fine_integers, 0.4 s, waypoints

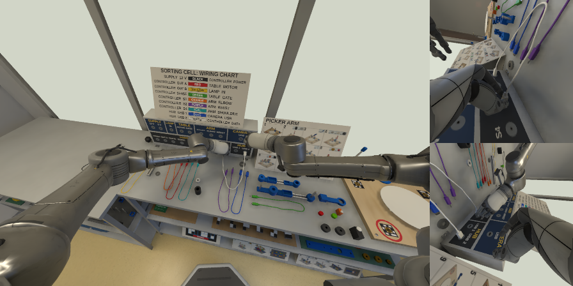R 643 -210 1021, 79 -19 -58, 25 97 2, 20, tips 14 25 135, 16 76 136, 7 46 80, -11 43 71. L 722 -78 868, 65 -21 -73, 27 96 -3, 2, tips 17 -39 134, 17 -65 136, 7 -49 68, -11 -46 60. Base. Camera 137 -4 1501, 72 -2 -69, -3 -100 0
64333,-21013,102105,2874,21707,-1211,1986,1433,2511,13470,1622,7593,13564,708,4642,7954,-1106,4338,7080,72190,-7806,86817,3151,23788,-1660,151,1665,-3897,13404,1670,-6456,13602,669,-4879,6778,-1087,-4641,6048,0,0,0

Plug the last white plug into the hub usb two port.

64348,-21016,102061,2874,21707,-1213,2011,1475,2503,13475,1651,7639,13516,697,4685,7897,-1111,4390,7040,72524,-7774,86706,3134,23756,-1621,377,1665,-3798,13403,1692,-6617,13570,732,-4870,6735,-1089,-4637,6056,59,-61,8
